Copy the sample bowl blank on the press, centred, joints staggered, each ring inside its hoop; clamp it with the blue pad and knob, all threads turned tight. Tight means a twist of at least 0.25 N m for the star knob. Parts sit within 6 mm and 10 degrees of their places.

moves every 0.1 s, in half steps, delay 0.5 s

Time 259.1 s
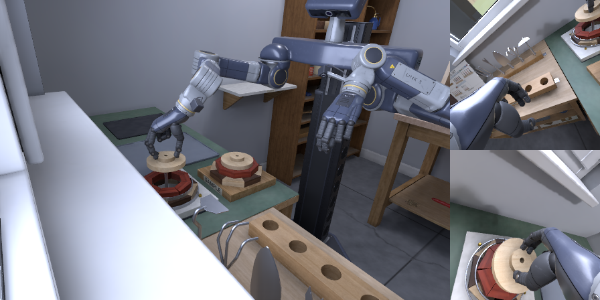C526 R462595438500600500401500490041t516519624i524575625m506575625r490543556l478542551e486544520 L572577422500600500567500574030t515476624i524431625m507430625r490460566l478461559e657553410

R500518502
R502528502
R502536502
R500540502
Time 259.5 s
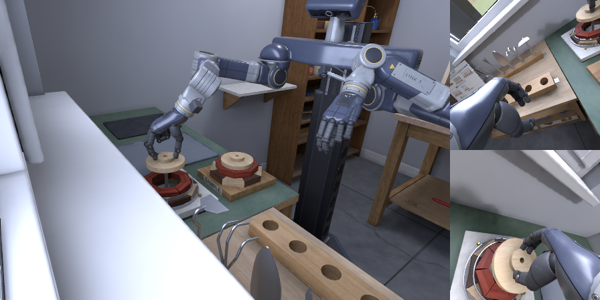C526 R461596439500600500401500490041t516519624i524575625m506575625r490543556l478542551e485545521 L572577422500600500567500574030t515476624i524431625m507430625r490460566l478461559e657553410

R500536502t502536488i497480495
R502530502t501528492i498485496m500487496
R502516502t500510498i499495499m500495499
R502506502t501499500i500501500m500501500
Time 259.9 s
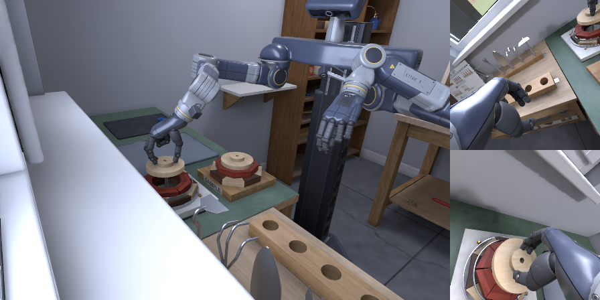C526 R461601439500600500401500490041t516519624i524575625m506575625r490543556l478542551e485548521 L572577422500600500567500574030t515476624i524431625m507430625r490460566l478461559e657553410

Rt501498500i500502500m500502500
Rt501497500i500503500m500503500
Rt500497500i500504500m500504500
Rt500493500i500507500m500508500r500498503l500498504
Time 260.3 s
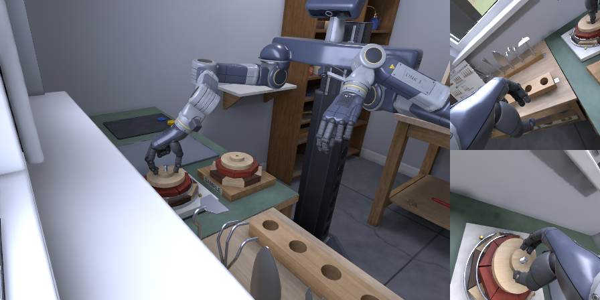C526 R461609439500600500401500490042t515518624i524575625m506576625r490543556l478542551e484552521 L572577422500600500567500574030t515476624i524431625m507430625r490460566l478461559e657553410

Rt499495500i500504500m500504500r500499503l500499503
Rt499498500m500501500r500498506l501498506
R499500504i500499500r500499503l501500503
Rr500500502l500500503
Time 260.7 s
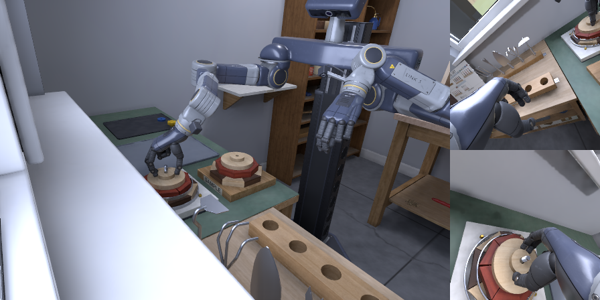C526 R461609439500600500401500490048t516515624i524578625m506578625r490543556l478542551e484552521 L572577422500600500567500574030t515476624i524431625m507430625r490460566l478461559e657553410

R499500504r500500502l500500502
Re503492496
Rr500500502
Rr500500502l501500501
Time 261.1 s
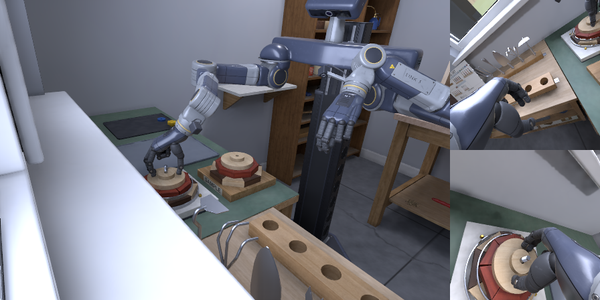C526 R461609439500600500401500490058t515510624i524583625m506583625r490541561l478540556e484552521 L572577422500600500567500574030t515476624i524431625m507430625r490460566l478461559e657553410

R502486502
R501466504e500480500
R497460522500506500500t500501500r500499501l500499501e497476510
R491474547500514500500e492478529
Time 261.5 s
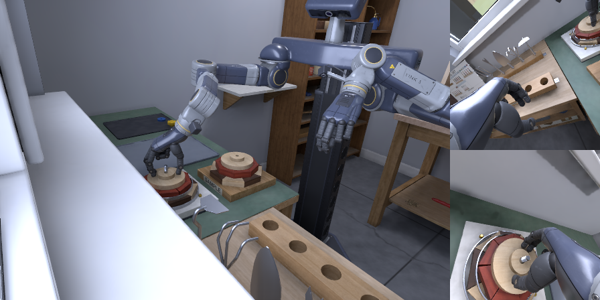C526 R461610439500600500401500490056t515511624i524582625m506582625r490541563l478540558e485551521 L572578422500600500567500574030t515476624i524431625m507430625r490460566l478461559e656554410

R485494575500520500500e484490550
R480500592500526500500
R478508604500530500500
R480510608500530498500
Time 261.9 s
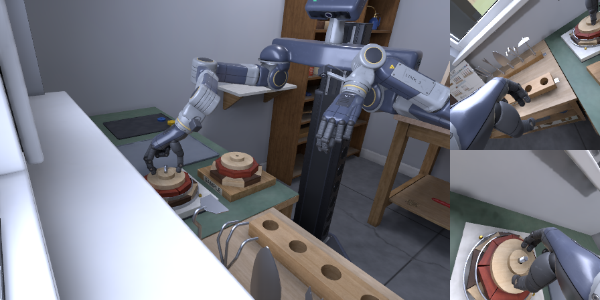C526 R461605439500600500400500490056t515511624i524582625m506582625r490541565l479540559e484547522 L572577422500600500567500574030t515476624i524431625m507430625r490460566l478461559e657553410

R480510608500530498500e489498571
R480510608502530500500e494498568
R480510608502530500500e498500568
R480510606500530498500e501502571
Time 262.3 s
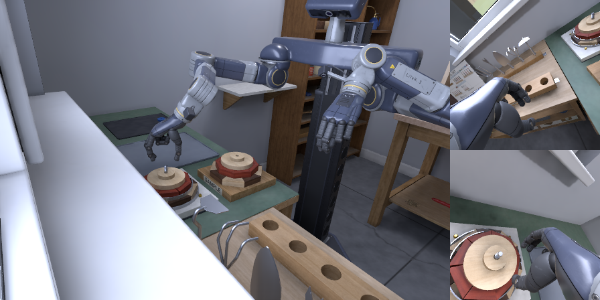C526 R457604456499600500400499507056t515511624i524582625m506582625r490540566l478539560e480546535 L572577422500600500567500574030t515476624i524431625m507430625r490460566l478461559e657553410

R478510606500532500500e505500572
R480510608500532500500
R480510608502530500500
R478510606502530500500e516502567
